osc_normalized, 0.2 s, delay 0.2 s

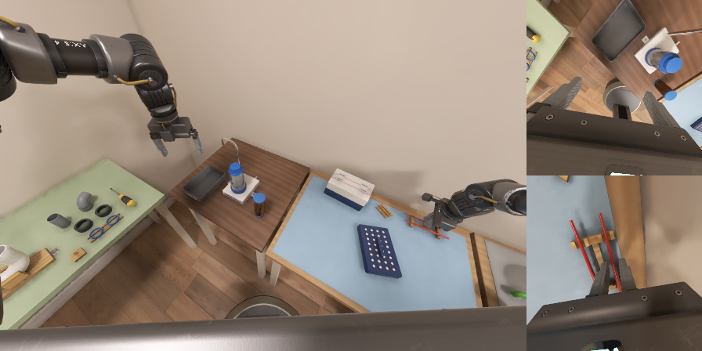R 447 -713 24, 18 -12 -98, 82 -53 22, 18. L 600 261 310, 0 0 -100, 0 -100 0, 110. Base. Camera 128 -3 714, 66 -2 -75, -4 -100 0

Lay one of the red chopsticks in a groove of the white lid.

[0.001, 0.000, 0.011, 0.000, 0.000, 0.000, 1.00, 0.000, 0.000, 0.000, 0.000, 0.000, 0.000, -1.00, 0.000, 0.000, 0.000]
